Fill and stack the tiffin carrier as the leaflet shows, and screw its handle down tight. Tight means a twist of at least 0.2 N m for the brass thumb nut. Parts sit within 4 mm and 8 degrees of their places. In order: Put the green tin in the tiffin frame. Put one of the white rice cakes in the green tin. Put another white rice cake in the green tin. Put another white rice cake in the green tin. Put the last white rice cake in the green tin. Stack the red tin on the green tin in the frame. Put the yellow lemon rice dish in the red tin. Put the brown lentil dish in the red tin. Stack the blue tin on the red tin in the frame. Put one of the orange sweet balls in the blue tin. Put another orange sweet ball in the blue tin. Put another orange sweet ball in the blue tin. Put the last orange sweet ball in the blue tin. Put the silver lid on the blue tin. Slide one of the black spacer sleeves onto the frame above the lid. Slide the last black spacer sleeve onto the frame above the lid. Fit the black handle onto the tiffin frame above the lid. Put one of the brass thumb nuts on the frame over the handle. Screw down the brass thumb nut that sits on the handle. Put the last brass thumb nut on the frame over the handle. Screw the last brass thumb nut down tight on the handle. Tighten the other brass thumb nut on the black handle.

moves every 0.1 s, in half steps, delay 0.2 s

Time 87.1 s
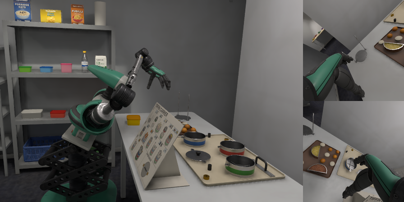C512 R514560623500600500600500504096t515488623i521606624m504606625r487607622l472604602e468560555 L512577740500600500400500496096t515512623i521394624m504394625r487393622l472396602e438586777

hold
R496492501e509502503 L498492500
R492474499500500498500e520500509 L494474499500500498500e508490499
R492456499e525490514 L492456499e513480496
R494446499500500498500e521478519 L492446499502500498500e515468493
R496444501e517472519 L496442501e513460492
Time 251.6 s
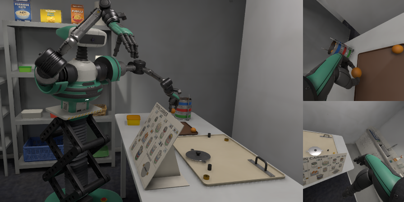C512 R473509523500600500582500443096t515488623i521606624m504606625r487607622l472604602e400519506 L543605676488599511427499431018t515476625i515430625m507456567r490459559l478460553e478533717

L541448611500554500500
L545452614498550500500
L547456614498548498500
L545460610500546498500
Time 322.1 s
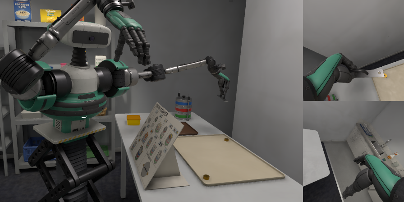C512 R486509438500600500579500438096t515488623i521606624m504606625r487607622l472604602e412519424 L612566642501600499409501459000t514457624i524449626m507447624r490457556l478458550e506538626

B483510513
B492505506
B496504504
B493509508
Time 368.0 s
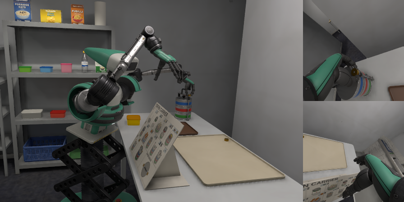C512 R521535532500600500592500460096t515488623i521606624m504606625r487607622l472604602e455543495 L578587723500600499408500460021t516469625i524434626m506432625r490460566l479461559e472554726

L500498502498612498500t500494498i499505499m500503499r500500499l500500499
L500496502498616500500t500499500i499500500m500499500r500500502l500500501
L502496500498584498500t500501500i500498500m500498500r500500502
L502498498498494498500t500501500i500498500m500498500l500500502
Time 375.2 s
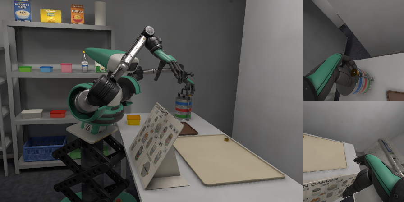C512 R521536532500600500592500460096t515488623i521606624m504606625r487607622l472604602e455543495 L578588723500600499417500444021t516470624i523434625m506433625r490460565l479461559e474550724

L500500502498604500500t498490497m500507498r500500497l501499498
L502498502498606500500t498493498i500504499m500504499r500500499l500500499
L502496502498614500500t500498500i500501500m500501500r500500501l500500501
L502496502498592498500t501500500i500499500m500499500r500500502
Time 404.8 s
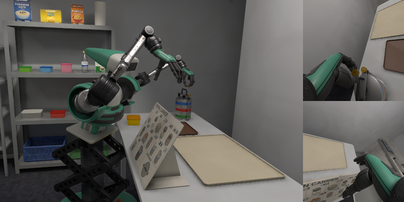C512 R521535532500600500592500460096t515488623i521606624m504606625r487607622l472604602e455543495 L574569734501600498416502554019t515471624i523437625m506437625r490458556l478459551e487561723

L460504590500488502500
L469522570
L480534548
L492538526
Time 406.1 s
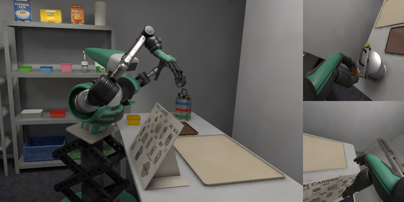C512 R521536532500600500592500460096t515488623i521606624m504606625r487607622l472604602e455543495 L563576760500600499411501546019t515471624i523437625m506436625r490458556l478459551e487561723

L500508500
L500510500498500500500
L500512500
L500510500
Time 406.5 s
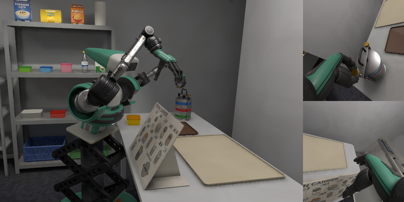C512 R521535532500600500592500460096t515488623i521606624m504606625r487607622l472604602e455543495 L563578760500600499411501546019t515471624i523437625m506436625r490458556l478459551e486561724

L498510500
L498510500
L500510500
L500510498498500500500
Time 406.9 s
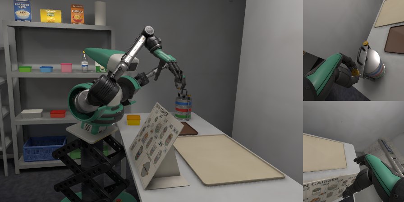C512 R521536532500600500592500460096t515488623i521606624m504606625r487607622l472604602e455543495 L563581760500600499411501546019t515471624i523437625m506436625r490458556l478459551e484562724

L500510498
L500510500
L498510500
L498510500
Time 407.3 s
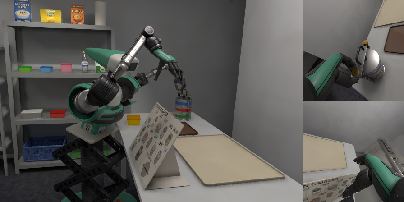C512 R521536532500600500592500460096t515488623i521606624m504606625r487607622l472604602e455543495 L563583759500600498411501546019t515471624i523437625m506436625r490458556l478459551e483562725

L500508500
L500510500
L500510500
L500510500
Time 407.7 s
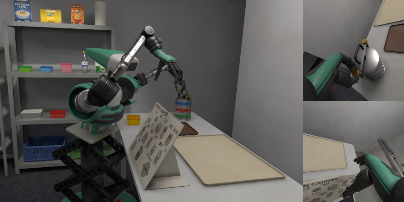C512 R521535532500600500592500460096t515488623i521606624m504606625r487607622l472604602e455543495 L563585759500600498411501546019t515471624i523437625m506436625r490458556l478459551e482563725

L500506500
hold
L500500500
hold
hold
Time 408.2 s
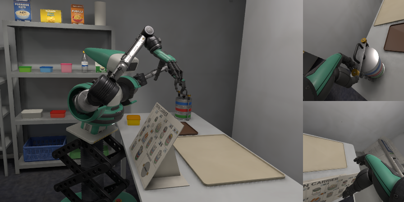C512 R521536532500600500592500460096t515488623i521606624m504606625r487607622l472604602e455543495 L563587759500600498411501546019t515471624i523437625m506437625r490458556l478459551e481563725

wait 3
L500498500502496500500t501489497i500506498m500505498
L500496500504484499500t500499500i500501500m500501500
L498496500504448499500t500501500i500499500m500499500
L498498500502410500500t500501500i499498500m500498500
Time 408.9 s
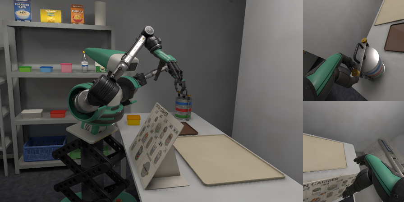C512 R521536532500600500592500460096t515488623i521606624m504606625r487607622l472604602e455543495 L564586759500600499410501543020t515472624i524437625m506437625r490458556l478459551e481563725

L498498498500394498500t501501500i499498500m500497500
L498498498500392498500t501502500i499498500
L500500498500392498500i500499500
L502500498502392500500
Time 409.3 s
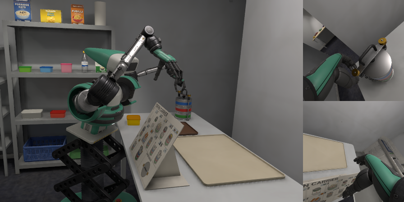C512 R520535532500600500592500460096t515488623i521606624m504606625r487607622l472604602e455543495 L563586759500600499402500481025t515473624i523434625m506434625r490458556l478459551e465559727

L502500500502390500500t500494500m501504500r500502510l501502509
L502500500500386498500t500494500e557472490
L502500500500436498500t500495500m500504500
L502502500500528500500t501497499i500502499m500502499
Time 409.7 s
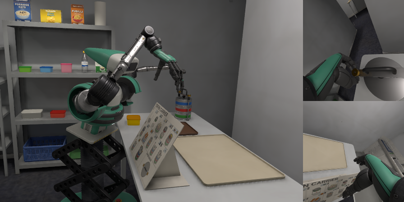C512 R521536532500600500592500460096t515488623i521606624m504606625r487607622l472604602e455543495 L563587759500600500445500416024t515472625i523433626m506434625r490460562l479460556e463547724

L498500500500590502500t502492498i500504499m500504498r500500499l500500499
L496500501500606500500t501487496i500506498m500505497r500500497l500500497
L498500502498606500500m500506498l501500497
L500500502498606500500i499506499m500507498r500500497l501499497
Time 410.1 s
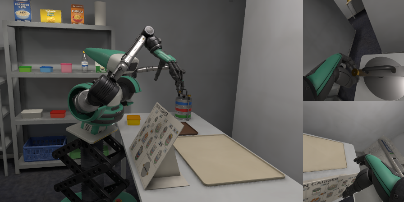C512 R521535532500600500592500460096t515488623i521606624m504606625r487607622l472604602e455543495 L563587759500600500427500431021t517470624i524434625m506435625r490460565l479461559e463548724

L500500502500606498500t499491497i499505499m500506498
L500498502500606498500t500496499i500502500m500502499r500499500l500500501
L500496502498604500500t500499500i500499500m500499500r500500502
L502496500498552498500t500501500i500498500m500498500
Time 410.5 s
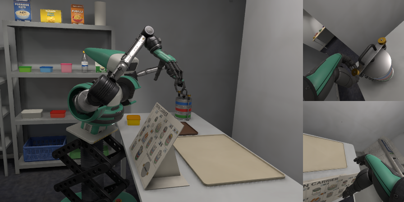C512 R521536532500600500592500460096t515488623i521606624m504606625r487607622l472604602e455543495 L563587759500600500400500501020t517470624i524435625m506435625r490460562l479460556e464558727

L502500498498470498500m500498500
L498498498500414500500t499500500
L495498497500398500500i500501500
L499500496500396500500
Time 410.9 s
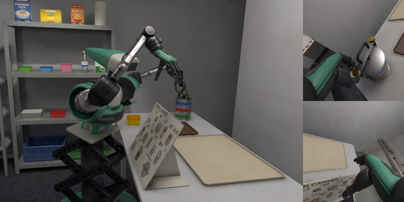C512 R521536533500600500592500460096t515488623i521606624m504606625r487607622l472604602e455543495 L563586760500600500401500514025t517473624i524433625m506433625r490460564l479460557e471561727

L504500497500396500500t500501500e480448487
L504500497500396498500t498499500i500499500m500501500r500500502l500501502
L502500500500390498500t498495500m500505500
L500500500500388500500t499495500r500500502
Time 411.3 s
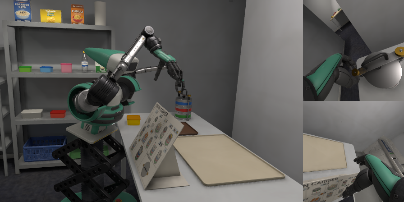C512 R521536532500600500592500460096t515488623i521606624m504606625r487607622l472604602e455543495 L563587759500600500419500442025t516473625i524434625m506433625r490460564l479460557e461551725

L502500500500452500500t500499500m500502500
L502502500500544500500t502495498i499502500m500501499
L498502500498596500500t502490497i499504499m500504498r500500497l500499498
L496500503500606500500t501486496i499506499m500506498l501500497
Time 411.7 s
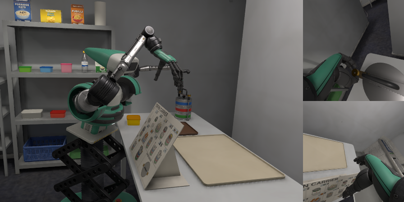C512 R521536532500600500592500460096t515488623i521606624m504606625r487607622l472604602e455543495 L564587759500600500455500411024t514472625i524432625m506435626r490460566l479461559e468544723

L498500502500606500500m500507498r500500497l501499497
L500500502500604500500t498488497r500500497l501499498
L501500504498604498500t499492498i500503499m500505498r500500498l500500499
L501498504498606498500t500497500i500501500m500501500r500500501l500501501
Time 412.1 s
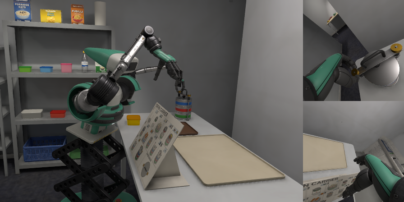C512 R521535532500600500592500460096t515488623i521606624m504606625r487607622l472604602e455543495 L563587759500600500405500467020t517470624i523435625m506435625r490460563l479460556e461552726

L501496504500602498500t500500499i500499500m500499500
L502498500500538500500t499501500i500498500m500498500
L501500496498456500500t499501500m500497500
L495498497498408500500m500498500
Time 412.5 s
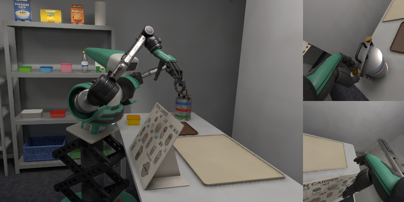C512 R521535533500600500592500460096t515488623i521606624m504606625r487607622l472604602e455543495 L564586760501600500407501536023t518472624i524433625m506434625r490460563l479461557e474561727

L495498497498396498500i500501500
L499500496500396500500
L504500497500396500500t500501500r500500501e487446484
L504500499500394500500t498497500i500499500m500503500r500500503l500500503
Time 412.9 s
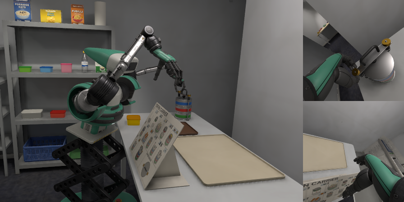C512 R520535532500600500592500460096t515488623i521606624m504606625r487607622l472604602e455543495 L563587759500600500407500464025t517472625i524433625m506432625r490460563l479461557e461552726

L502500500500390498500t498495500m500505500
L500498500502394498500t499497500m500505500
L500500500500468500500t501497499m500501499
L502502500498558502500t502492497i499503499m500503498r500500499l500500499
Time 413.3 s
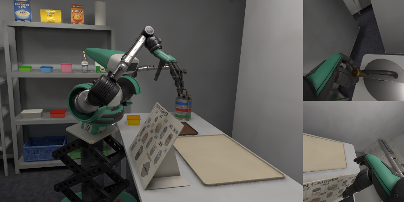C512 R521535532500600500592500460096t515488623i521606624m504606625r487607622l472604602e455543495 L563587759501600500459500409023t514472625i524432625m506435626r490460566l479461560e467543722

L498500500498602500500t502487496i499505499m500505498r500500497l501500497
L498500500500608498500t501485496i499506499m500506498
L500500502500606498500t500487497r500500497l501499497
L502500502500604500500m500507498r500500497l501500497
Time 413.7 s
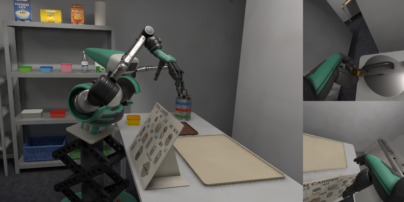C512 R520535533500600500592500460096t515488623i521606624m504606625r487607622l472604602e455543495 L563587759500600499422500437020t516470624i523434625m506435625r490460564l479461558e462546724

L502500502500604500500r500500497l500500498
L502500500500606500500t500487496r500500497l500500498
L502498500500600500500
L502500500500564500500m500505498r500499497l500499498
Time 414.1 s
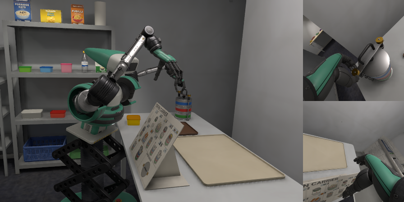C512 R521535532500600500592500460096t515488623i521606624m504606625r487607622l472604602e455543495 L563587760501600499400501509020t516470625i523435625m506436625r490460560l479461555e465558727

L500502498
L500500498500504502500
Lt499486496i500503499r499499499l500499499
L500500498
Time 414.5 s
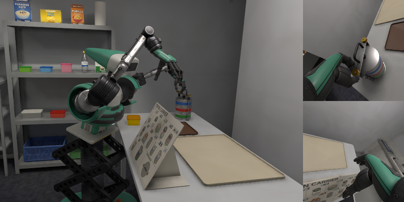C512 R521535532500600500592500460096t515488623i521606624m504606625r487607622l472604602e455543495 L563587760501600500411501545020t516470624i523435625m506436625r491459557l479460552e479562726

hold
Lr500499499l500499499
Lt500490497i500502499m500504498
L500498498500496500500t500497500i500501500m500501500
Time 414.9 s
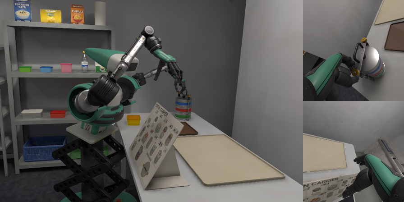C512 R521535533500600500592500460096t515488623i521606624m504606625r487607622l472604602e455543495 L563587760501600499411501545020t515470624i524435625m506436625r490459557l478459552e480562726

L500496500500486500500t500501500i500499500m500499500r500501501l500501501
L500496500500448502500t500501500
L500498498500410502500t500501500i500498500m500498500
L497500496500394500500t500500499
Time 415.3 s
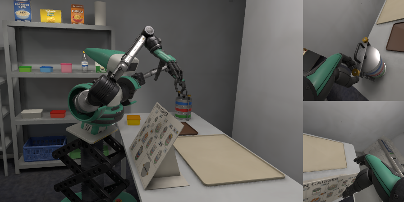C512 R521536532500600500592500460096t515488623i521606624m504606625r487607622l472604602e455543495 L564586760501600500407501537023t515472625i524434625m507435625r490459557l478459551e478562726

L497500496500392498500m500498500
L500500498502392498500i500501500
L502498498502392500500t500502500i500501500m500499500r500500502l501501502
L502500498500390500500t500496501i500503501m500505500r500501509l501502508e532450485
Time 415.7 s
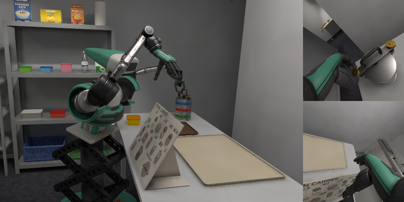C512 R520535532500600500592500460096t515488623i521606624m504606625r487607622l472604602e455543495 L563587759500600499407500462025t515473624i524433625m507433625r490459557l478459552e462554726

L502502500500386500500i500503501
L502502502502436500500t500495500i500499500m500501500
L500502500500528500500i500502499m500503499
L496500501498590500500t501492498i499504499m499505498r500500499l500500499
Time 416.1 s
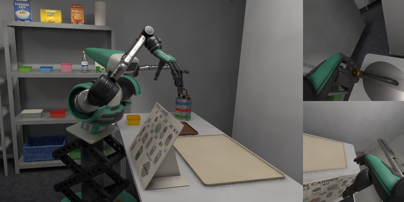C512 R521535532500600500592500460096t515488623i521606624m504606625r487607622l472604602e455543495 L564587759500600500460500408022t515471625i524435626m507434626r490460565l479461559e467543722

L494500503500606500500t501488497i499506499m499507498r500500497l501500497
L497500505500606500500t500487496i499507499m500508497
L499500504500606500500t498488496i499507498m500508497r500500497l501499497
L499500504500606498500t498490497i499505499m500506498
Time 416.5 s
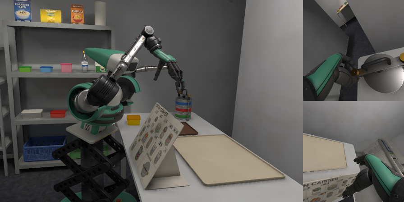C512 R520535532500600500592500460096t515488623i521606624m504606625r487607622l472604602e455543495 L563587759500600500415500447020t517470625i524436625m506435626r490460564l479461558e461547724

L501498504498606498500t499496499i500501499m500502499r500499500l500500501
L501496504500604500500t500500501i500499500m500499500r500500502
L500496502500552500500t499501500i500498500m500498500
L500498500498470500500t499501499i500498500m500497500
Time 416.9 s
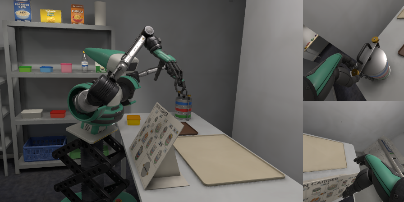C512 R521535532500600500592500460096t515488623i521606624m504606625r487607622l472604602e455543495 L563587759500600500402500520021t518471625i524436625m506435626r490460562l479461557e468559727

L498498498500416500500t499501499i500497500m500497500
L495498497500400498500i500497500
L499500496500396498500t500502500i500499500
L502500498500396498500t499501500r500500501l500500501
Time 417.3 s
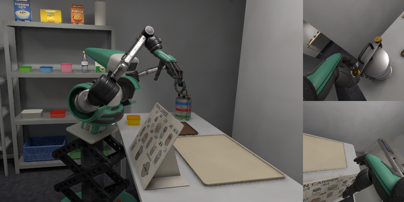C512 R521535533500600500592500460096t515488623i521606624m504606625r487607622l472604602e455543495 L563586760500600500400500495026t518473625i524433625m506432626r490460564l479461558e467558727

L504500497500396500500t498499500i500501500m500502500r500500502l500500502
L502498500500390500500t498495500i500505500m500506500
L502500500500388500500e560468486
L502502500502452498500t499495500i500505500m500503500
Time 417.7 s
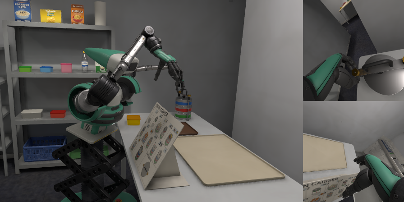C512 R521536532500600500592500460096t515488623i521606624m504606625r487607622l472604602e455543495 L563587759500600499439499421024t516473625i524433625m506434626r490460566l479461559e464542722

L500502500500544500500t500497499i499501500m500502499
L496500501498596500500t501492498i499502499m500505498r500500499l500500499
L496502503498606500500t501487496i499505498m500507497r500500497l501500497
L498502502500606500500
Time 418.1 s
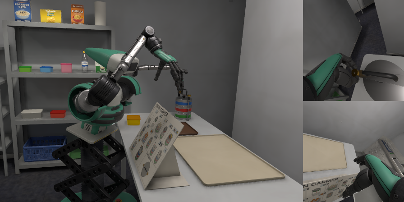C512 R521536532500600500592500460096t515488623i521606624m504606625r487607622l472604602e455543495 L563587759500600500439500421021t516471625i524435626m506435626r490460566l479461560e465542722

L500500502500606500500i499507498m500507497r500500497l501500497
L500500502498606500500t499492498i499504499m500505498l500500499
L500498502498604498500t500498500i500501500m500501500r500500501l500500501
L502496502498600498500t500501500i500499500m500499500
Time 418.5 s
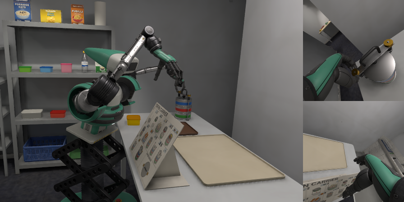C512 R521536532500600500592500460096t515488623i521606624m504606625r487607622l472604602e455543495 L563587759500600500401500486019t517470624i524436625m506436625r490460562l479461556e462554726

L502498500500538500500i500498500m500498500
L499500496498456500500t499501500i500498500m500497500
L495498497498408500500t499500499m500497500
L497498496500398498500
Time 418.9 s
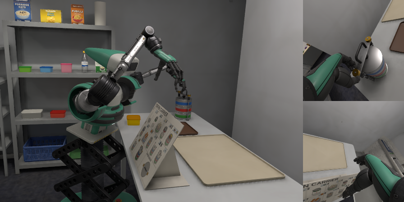C512 R521536533500600500592500460096t515488623i521606624m504606625r487607622l472604602e455543495 L564587760500600500404500528024t517473625i524434625m506434625r490460563l479461557e475560726

L502500498500396498500
L504500497500396500500t499501500r500500501l500500501
L502500498500396500500t498499501i499503500m500502500r500500503l500500502
L502500498500390500500t498496501i499506500m500505500
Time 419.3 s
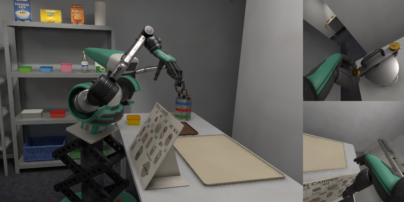C512 R521535532500600500592500460096t515488623i521606624m504606625r487607622l472604602e455543495 L563587760500600499411500455026t517473624i524432626m506432625r490460564l479461557e461551725

L502500500500394498500i500506500m500505500
L502502500502468500500t500494500i500501500m500505500
L498502500500558500500t501494498i500503499m500502499r500500499
L496500501498602500500t502489497i499505498m500504498r500500498l500500498
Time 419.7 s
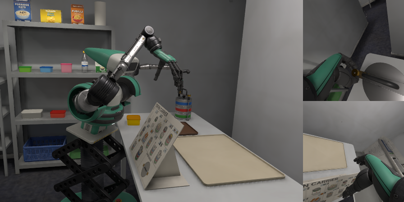C512 R521536532500600500592500460096t515488623i521606624m504606625r487607622l472604602e455543495 L564588759500600500458500409021t514472625i524437626m506435626r490460566l479461559e468540721

L496500503498608500500t501487496i499507498m500505497r500500497
L498500502500606498500t500487496i499508498m500507497r500500497l501500497
L500500502500604498500r500500497
L500500502498604500500t499487496m500506498r500500497l501499498
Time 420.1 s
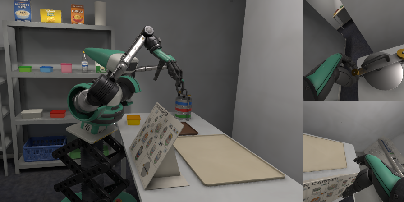C512 R520535533500600500592500460096t515488623i521606624m504606625r487607622l472604602e455543495 L563587759500600500411500454019t517470625i524436626m506435625r490460564l479461558e461547724

L500498502498606500500r500500497l500500498
L502498502500602498500
L502500500500566498500r500500497l500500498
L500500500
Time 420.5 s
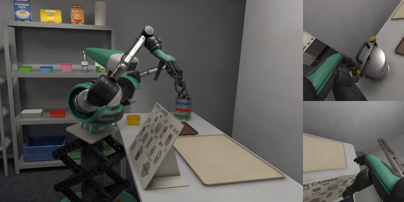C512 R521535532500600500592500460096t515488623i521606624m504606625r487607622l472604602e455543495 L563587760500600500404500527019t517470625i525437626m506436625r491460560l479460555e470559727

L500498500498504500500
Lt498486496m500504499r499499499l500499498
L500500500
hold
